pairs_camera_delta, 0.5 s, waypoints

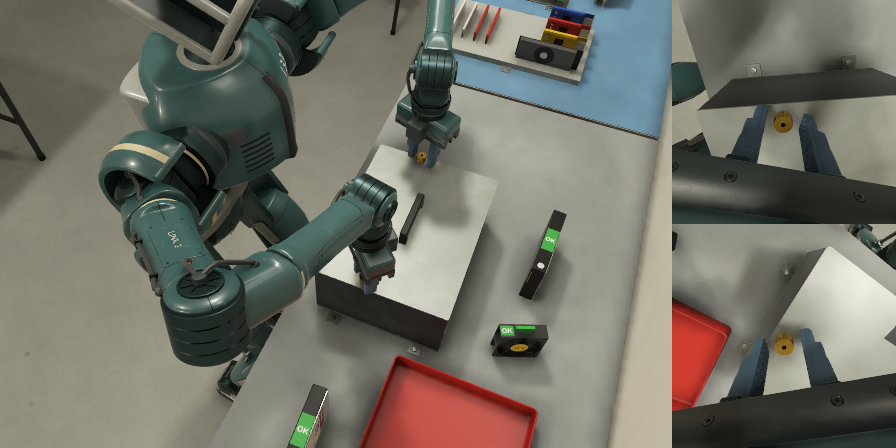R 49 88 1006, 1 58 82, -35 -76 54, 34. L 167 -132 1165, 1 59 81, 75 53 -39, 34. Base. Camera 1017, -1 -58 -81

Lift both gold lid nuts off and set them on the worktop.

R: position x=+0 y=+0 z=+0 rotation rx=+0.4 ry=+39.7 rz=+55.2 | L: position x=-1 y=+0 z=+0 rotation rx=+1.0 ry=+39.6 rz=+55.2 | base forward=+0 left=+0 turn_left=+0.0
